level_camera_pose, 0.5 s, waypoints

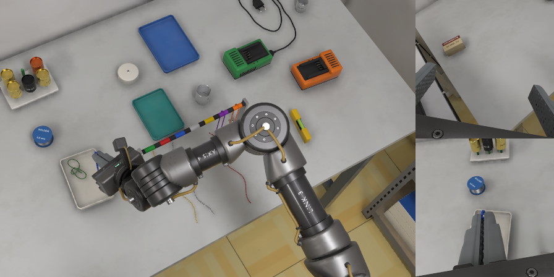R -119 1317 569, -56 59 58, 72 0 69, 2. L -414 1308 99, -6 52 85, 88 43 -21, 110. Camera 1511, 9 90 43, 99 -10 0
R470829392444559558572500569002 L396827275494552585588543479110

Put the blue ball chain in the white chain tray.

R466831389444559558572500569000 L397827275494552585588543479110
